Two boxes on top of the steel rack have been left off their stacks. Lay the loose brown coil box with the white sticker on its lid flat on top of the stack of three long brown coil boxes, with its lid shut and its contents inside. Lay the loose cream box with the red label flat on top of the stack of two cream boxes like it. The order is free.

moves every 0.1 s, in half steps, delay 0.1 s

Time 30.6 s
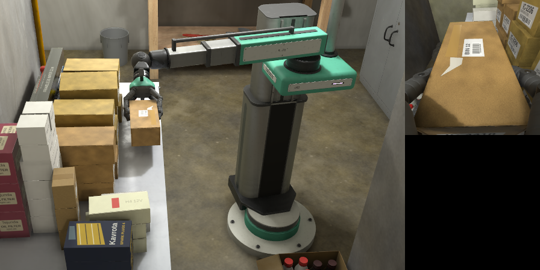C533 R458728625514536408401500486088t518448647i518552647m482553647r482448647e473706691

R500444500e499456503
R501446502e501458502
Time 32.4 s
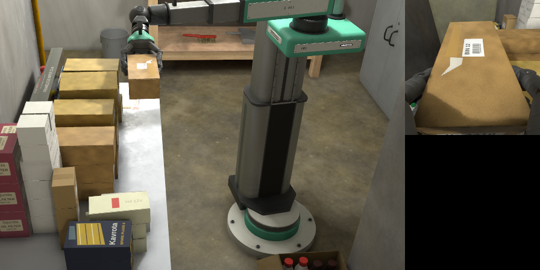C533 R458685625514536408401500486088t518448647i518552647m482553647r482448647e473663691

R501498497
R498496490497504499500
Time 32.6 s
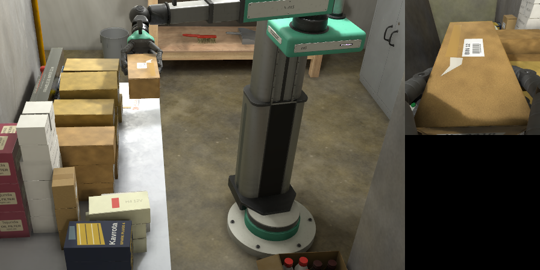C533 R458685625514536408401500486088t518448647i518552647m482553647r482448647e473663691

R495494480498508501500
R494494468496514502500
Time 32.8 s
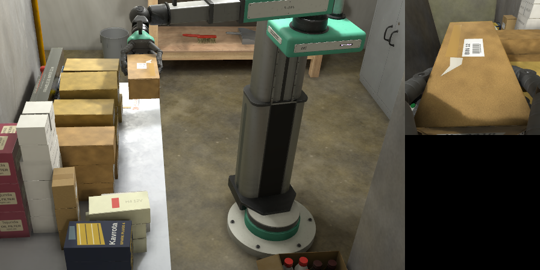C533 R457684624512535407401500488088t518448647i518552647m482553647r482448647e474663689

R492494458496518502500
R488492449496524500500
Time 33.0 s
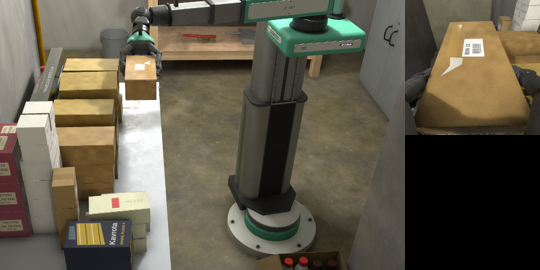C533 R457684621508535407400500492088t518448647i518552647m482553647r482448647e475663688

R485492439496528500500
R483490433496532502500
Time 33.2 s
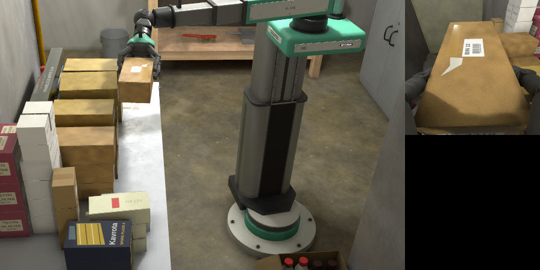C533 R455684615500534406400499500088t518448647i518552647m482553647r482448647e478663683

R482488431495536502500
R484488435495536502500
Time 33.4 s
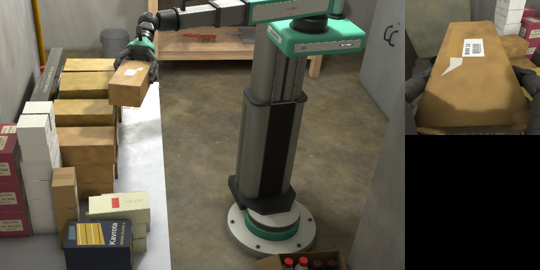C533 R452683605485533407401499516088t518448647i518552647m482553647r482448647e485663673

R484490439494536501500
R483490444494536501500
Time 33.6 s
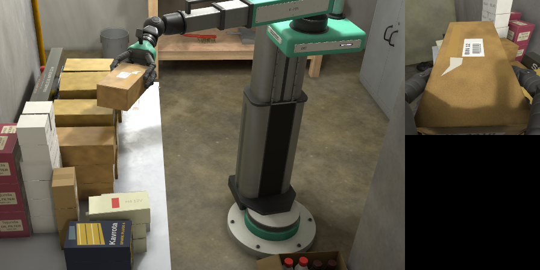C533 R450682598472531409404499529088t518448647i518552647m482553647r482448647e490663665

R485488448495536502500
R489488452495538502500
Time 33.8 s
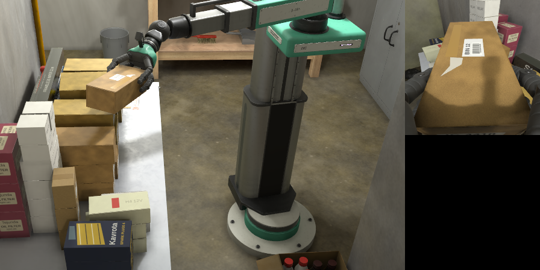C533 R448681592460530413409499542088t518448647i518552647m482553647r482448647e494663658

R492490458496536502500
R493490466496530502500
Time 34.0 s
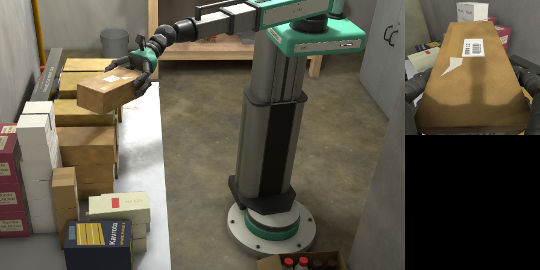C533 R446680587447528420416499555088t518448647i518552647m482553647r482448647e499663650

R495490474496526502500
R496490477496524502500
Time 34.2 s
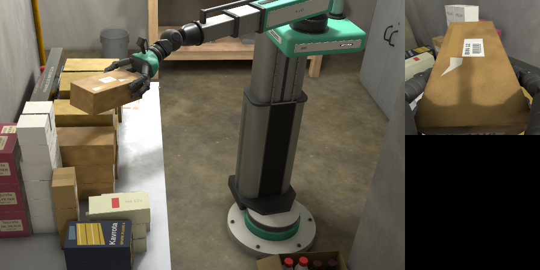C533 R445679584439527426423499563088t518448647i518552647m482553647r482448647e502663645

R497492475496522502500
R492496473497520499500
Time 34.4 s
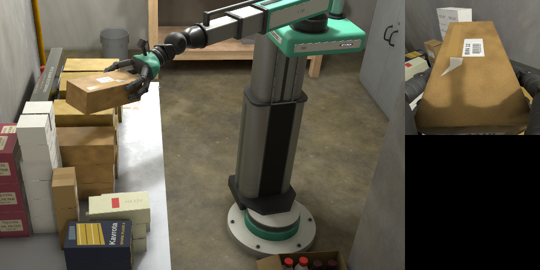C533 R445679582434526430427499568088t518448647i518552647m482553647r482448647e504663642

R489498472497520499500
R487498466499522498500
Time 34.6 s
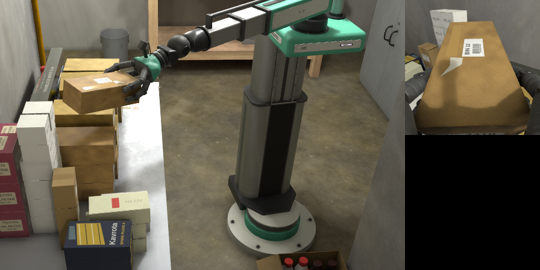C533 R444679578428526436434500575088t518448647i518552647m482553647r482448647e506663634

R478502451501528497500
R470506434501532497500
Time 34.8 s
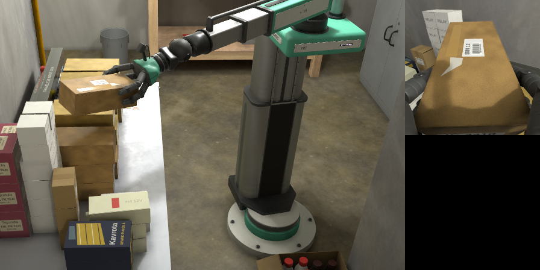C533 R443679575424527441438500579088t518448647i518552647m482553647r482448647e507662630

R469508431501534497500
R474506433501534497500
